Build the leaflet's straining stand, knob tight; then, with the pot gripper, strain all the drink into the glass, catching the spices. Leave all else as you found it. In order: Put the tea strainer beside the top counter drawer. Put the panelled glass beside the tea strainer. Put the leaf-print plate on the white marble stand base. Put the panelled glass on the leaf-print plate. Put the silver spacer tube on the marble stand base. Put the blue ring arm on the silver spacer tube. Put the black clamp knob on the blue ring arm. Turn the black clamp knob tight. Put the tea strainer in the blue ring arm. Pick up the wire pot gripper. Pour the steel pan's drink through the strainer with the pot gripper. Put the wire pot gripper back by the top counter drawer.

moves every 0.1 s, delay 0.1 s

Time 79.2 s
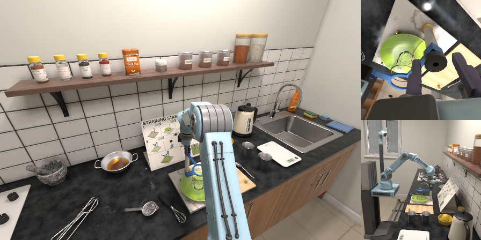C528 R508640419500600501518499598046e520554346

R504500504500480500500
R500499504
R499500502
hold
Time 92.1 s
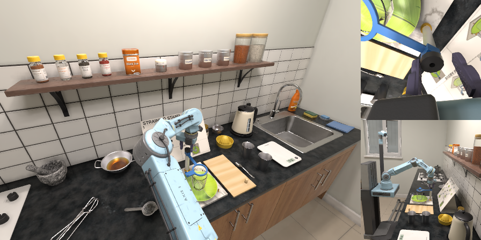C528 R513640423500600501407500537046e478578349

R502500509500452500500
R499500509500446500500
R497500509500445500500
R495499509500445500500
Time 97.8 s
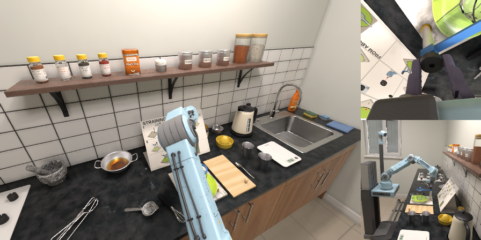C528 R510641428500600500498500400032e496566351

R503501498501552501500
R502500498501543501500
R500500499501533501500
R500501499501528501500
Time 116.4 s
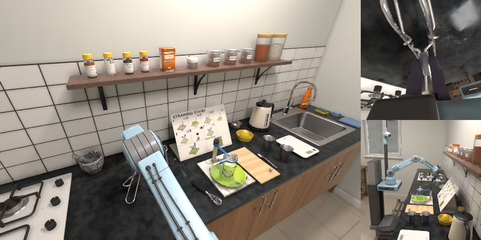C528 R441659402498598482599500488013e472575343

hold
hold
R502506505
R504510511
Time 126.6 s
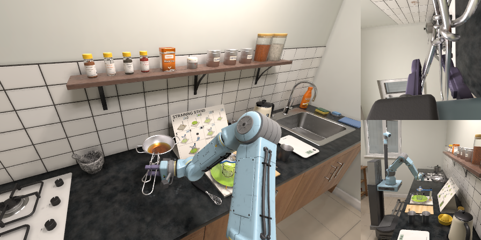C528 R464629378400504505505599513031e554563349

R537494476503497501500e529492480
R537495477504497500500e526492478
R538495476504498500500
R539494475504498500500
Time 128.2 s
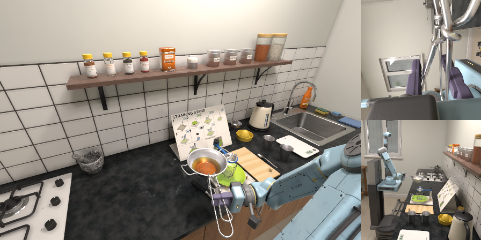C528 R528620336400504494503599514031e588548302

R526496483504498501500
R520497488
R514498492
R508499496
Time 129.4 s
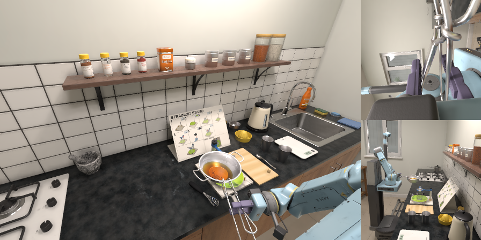C528 R539619329400503492502599515031e590548290

R502499501 B500448500
B500451500
B500460500
B500474500
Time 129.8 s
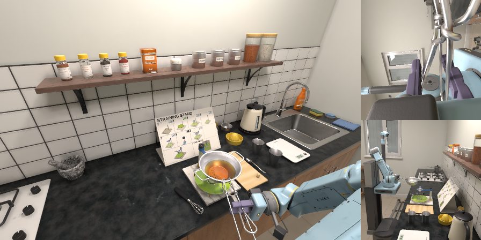C528 R539619329400503492502599515031e589548289

hold
hold
hold
hold
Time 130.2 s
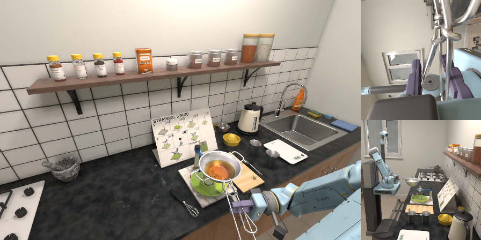C528 R539619329400503492502599515031e592548291

hold
hold
hold
hold
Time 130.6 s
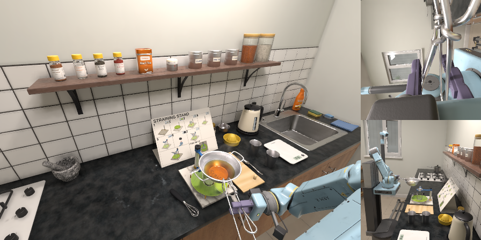C528 R539619329400503492502599515031e592548291

hold
hold
R500506500
R499514500
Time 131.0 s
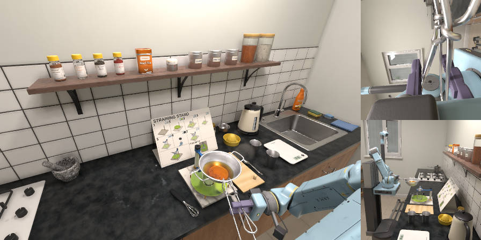C528 R539619329400503492502599515031e592548291

R500515500
R500512499
R500506499
hold
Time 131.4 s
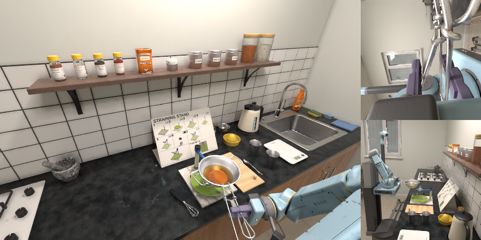C528 R539625329400503492502599515031e596552294

hold
R500499500
hold
hold
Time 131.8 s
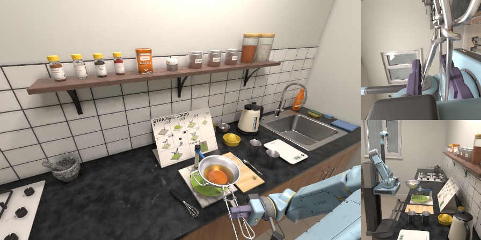C528 R539625329400503492502599515031e596553294

R499499500
R499499499
hold
hold
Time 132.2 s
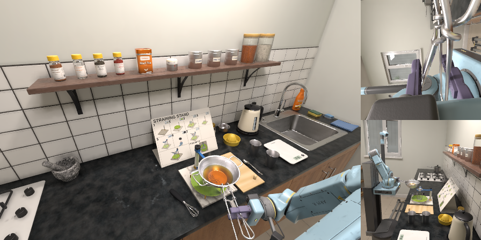C528 R538625329400503492502599515031e596553294

hold
hold
hold
R500498501502500501500
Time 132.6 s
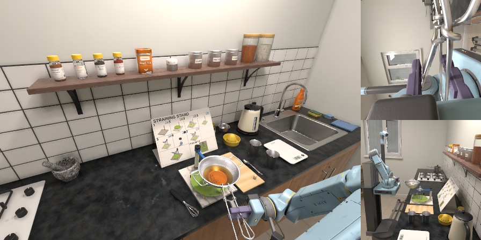C528 R538625329400503492502599515031e596553294

R499497501500500502500
R499496501499500501500
R499493502498500500500
R499490503496500500500
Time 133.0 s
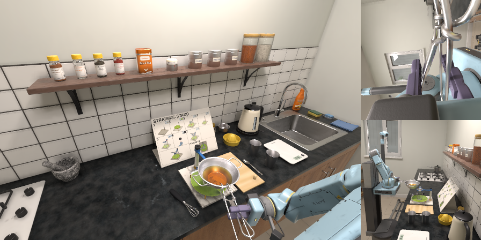C528 R538624329400502492501600509031e596552295

R499488504495500500500
R499487506494500499500
R499485507494500499500
R499482508494500500500
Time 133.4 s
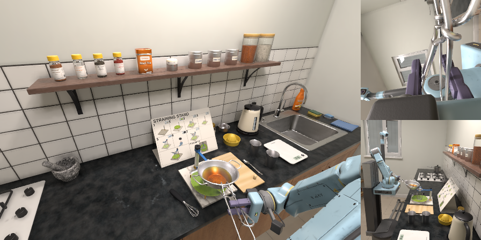C528 R538619331400502492503600496031e591548295

R499480508494500500500
R499482508495500500500
R499485507497500500500
R500488506499500500500
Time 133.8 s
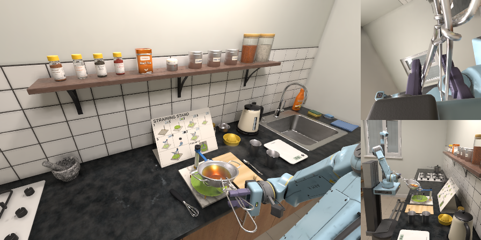C528 R537612335400502491503598482031e585543295

R500490505499500500500
R500492504500500501500
R500494503501500501500
R500497501502500500500
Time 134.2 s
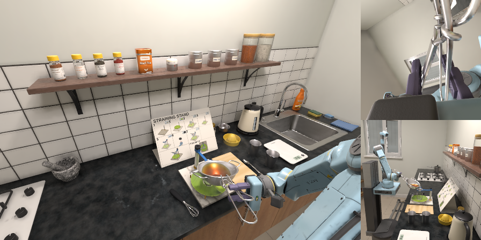C528 R537608337400501491503597477031e581541295

hold
R500499500
hold
hold
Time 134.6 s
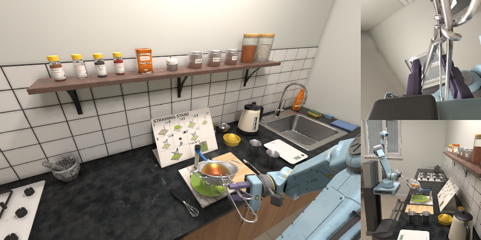C528 R537608337400501491504597476031e581541295

hold
hold
hold
hold
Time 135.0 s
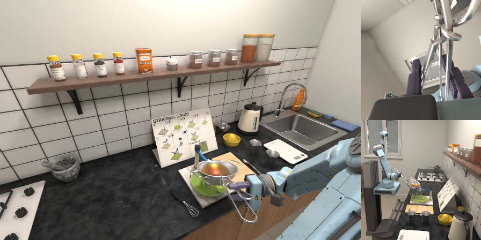C528 R537608337400501491504597476031e581541295

hold
hold
hold
hold
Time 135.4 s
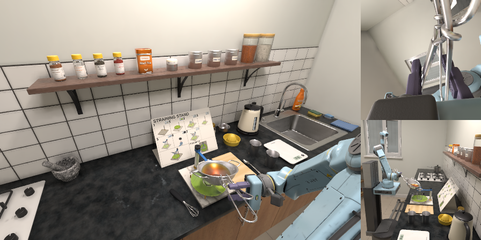C528 R537608337400501491504597476031e581541295

hold
hold
hold
hold
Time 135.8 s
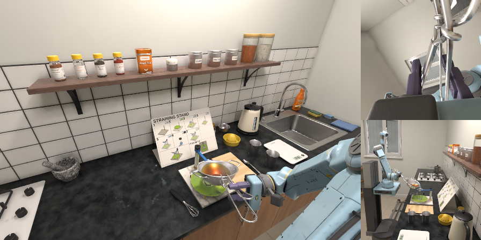C528 R537608337400501491504597476031e581541295

hold
hold
hold
hold
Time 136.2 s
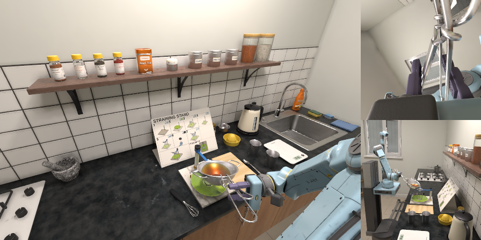C528 R537608337400501491504597476031e581541295

hold
hold
hold
hold
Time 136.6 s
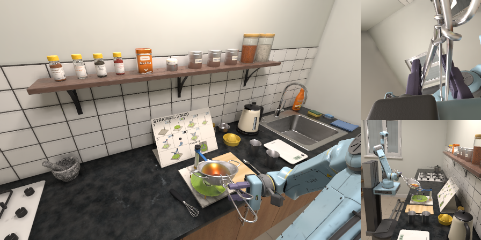C528 R537608337400501491504597476031e581541295

hold
hold
hold
hold
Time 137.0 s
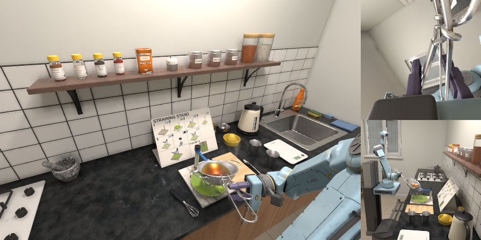C528 R537608337400501491504597476031e581541295

hold
hold
hold
hold
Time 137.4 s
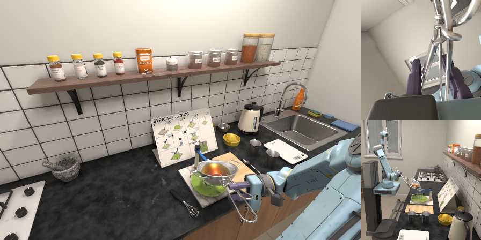C528 R537608337400501491504597476031e581541295

hold
hold
hold
hold
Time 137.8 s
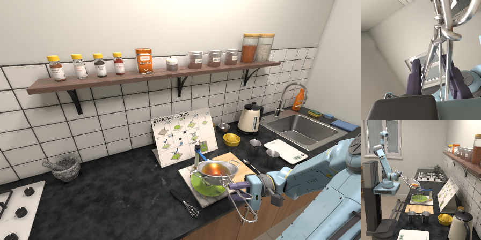C528 R537608337400501491504597476031e581541295

hold
hold
hold
hold
